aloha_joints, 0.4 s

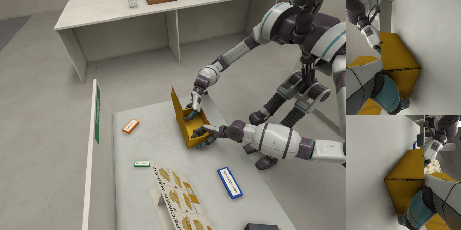R joints 54 34 -39 111 34 -48 -52, 768 -79 26, 77 -10 -63, 13 99 0, 20, tips 19 36 152, 30 76 153, 5 77 153. L joints 81 54 -74 107 49 -25 -47, 783 149 26, 79 2 -62, 0 100 5, 18, tips 21 -38 153, 29 -76 153, 6 -77 154. Torso joints 430. Base. Camera 1062 719 904, -19 -68 -71, -94 34 -8
[1.420, 0.943, -1.290, 1.866, 0.854, -0.444, -0.818, 0.16, 0.021, -0.038, 0.153, 0.029, -0.076, 0.153, 0.006, -0.077, 0.154, 0.946, 0.599, -0.679, 1.935, 0.588, -0.835, -0.912, 0.17, 0.019, 0.036, 0.152, 0.030, 0.076, 0.153, 0.005, 0.077, 0.153, 0.430, 0.000, 0.000, 0.000]

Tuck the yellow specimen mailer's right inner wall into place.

[1.406, 0.941, -1.286, 1.858, 0.833, -0.418, -0.823, 0.35, 0.022, -0.029, 0.153, 0.030, -0.095, 0.154, 0.006, -0.086, 0.154, 0.894, 0.602, -0.680, 1.918, 0.514, -0.709, -0.955, 0.31, 0.021, 0.029, 0.153, 0.030, 0.086, 0.155, 0.005, 0.085, 0.154, 0.428, 0.000, 0.000, -0.001]
